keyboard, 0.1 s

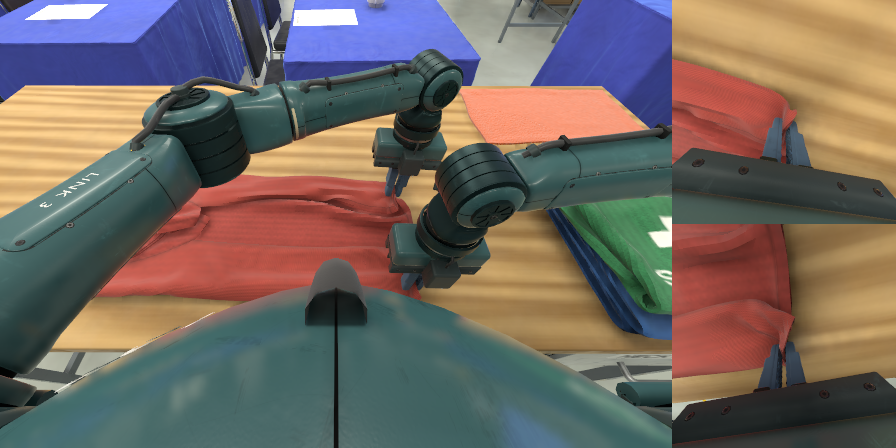R 118 389 173, -6 100 -1, 100 6 1, 7. L 113 389 367, -8 100 -1, 100 8 -1, 8. Base. Head 0 54. Camera 1215, 0 81 59, 100 0 0

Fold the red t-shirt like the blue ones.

R> a3 r10 l1 x5 L> a3 r9 w5 l1 x5
